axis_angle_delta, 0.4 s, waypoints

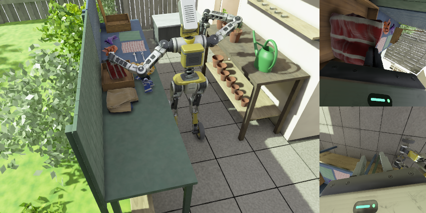R 385 -251 1135, 26 -1 -97, -91 -34 -24, 40. L 221 674 1032, 82 2 -57, 57 1 82, 4. Base. Camera -1727 569 2112, 74 -12 -66, -19 -98 -3

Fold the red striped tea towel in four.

right position: 0.0 0.1 0.0; rotation: 0.06 -0.03 -1.00 0.5
left position: 3.1 0.4 2.0; rotation: -0.01 -1.00 -0.01 5.5; gripper: 0.6
base: 0.0 0.0 0.0
